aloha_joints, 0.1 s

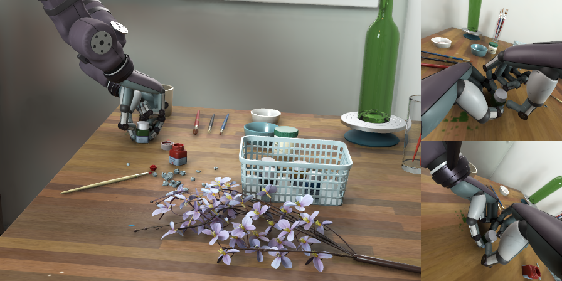R joints -2 40 -6 113 -28 -11 -3, 645 -191 29, 8 4 -100, 91 42 9, 17, tips 15 18 122, 15 65 122, 7 35 80, -9 32 70, -22 32 63. L joints 9 73 39 83 35 -9 -38, 656 -187 15, -7 -77 -63, -100 9 0, 14, tips 16 -13 139, 16 -48 141, 7 -38 66, -9 -36 58, -23 -36 52. Torso joints 475. Camera 451 -1665 473, 22 93 -30, 97 -22 4
[0.153, 1.282, 0.677, 1.446, 0.603, -0.155, -0.655, 0.13, 0.016, -0.013, 0.139, 0.016, -0.048, 0.141, 0.007, -0.038, 0.066, -0.009, -0.036, 0.058, -0.023, -0.036, 0.052, -0.041, 0.693, -0.107, 1.972, -0.484, -0.198, -0.060, 0.15, 0.015, 0.018, 0.122, 0.015, 0.065, 0.122, 0.007, 0.035, 0.080, -0.009, 0.032, 0.070, -0.022, 0.032, 0.063, 0.475]

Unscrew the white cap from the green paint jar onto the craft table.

[0.159, 1.285, 0.683, 1.449, 0.599, -0.161, -0.657, 0.00, 0.018, -0.046, 0.132, 0.021, -0.017, 0.122, 0.007, -0.037, 0.067, -0.009, -0.036, 0.058, -0.023, -0.036, 0.052, -0.061, 0.697, -0.122, 1.964, -0.429, -0.188, -0.094, 0.15, 0.015, 0.018, 0.122, 0.015, 0.065, 0.123, 0.007, 0.035, 0.080, -0.009, 0.032, 0.070, -0.022, 0.032, 0.063, 0.475]
